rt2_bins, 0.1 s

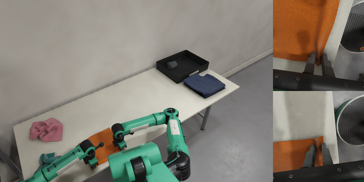R 480 -124 866, 0 0 -100, -100 1 0, 16. L 477 83 866, 1 0 -100, -100 0 -1, 17. Base. Camera -223 166 2039, 64 -40 -65, -55 -83 -3

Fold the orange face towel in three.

0 130 128 128 128 128 128 226 128 128 128 128 128 128 227 128 128 128
